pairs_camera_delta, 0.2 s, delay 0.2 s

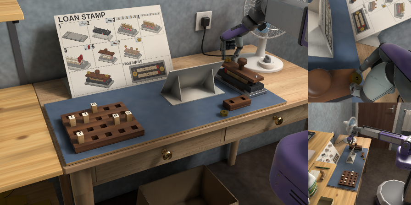R 289 -178 1251, -1 87 50, -98 -10 15, 5, tips 15 29 122, 16 64 123, 7 33 78, -8 29 70, -16 30 61. Base. Camera 566, 1 -87 -50

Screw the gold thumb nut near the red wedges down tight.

position x=+0 y=+2 z=+0 rotation rx=-0.3 ry=+40.6 rz=+22.9 grip=-5 thumb thumb_x=+2 thumb_y=+13 thumb_z=-4 index index_x=+1 index_y=-11 index_z=-2 middle middle_x=+0 middle_y=-1 middle_z=-5 ring ring_x=+0 ring_y=-1 ring_z=-5 little little_x=+0 little_y=+1 little_z=-3
